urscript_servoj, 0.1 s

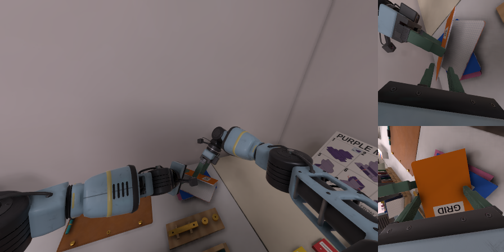R joints 95 25 -87 35 124 -86 -36, 601 -216 75, -22 60 -77, 57 -56 -60, 104. L joints 103 4 -106 79 42 -36 -30, 584 -142 107, 54 -54 -65, -46 45 -76, 32. Torso joints 454. Base. Camera 169 -27 595, 83 -27 -49, -31 -95 0
servoj([1.6604, 0.4374, -1.5108, 0.6129, 2.1581, -1.5014, -0.6258]) # right
rq_move(13) # right
servoj([1.7899, 0.0732, -1.8418, 1.3782, 0.7251, -0.6244, -0.5310]) # left
rq_move(180) # left
set_torso([0.454])
set_base([0.000, 0.000, 0.0000])

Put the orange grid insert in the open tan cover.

servoj([1.6456, 0.3572, -1.5009, 0.4254, 2.1792, -1.5792, -0.7102]) # right
rq_move(17) # right
servoj([1.7796, 0.0074, -1.8615, 1.2728, 0.7571, -0.5839, -0.5542]) # left
